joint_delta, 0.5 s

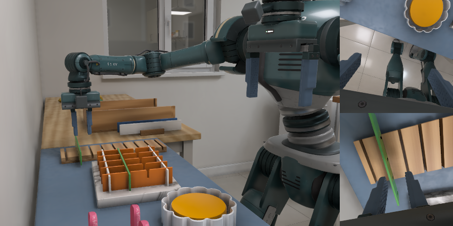R joints 68 56 -65 80 -102 93 -61, 513 -384 90, -1 1 -100, -99 14 1, 30. L joints 103 55 -77 134 -68 101 -98, 299 182 253, 0 0 -100, 0 -100 0, 110. Torso joints 424. Base. Camera 721 576 324, -46 -87 -19, -88 47 0

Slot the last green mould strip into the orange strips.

R497500498422492478416500 B500500500
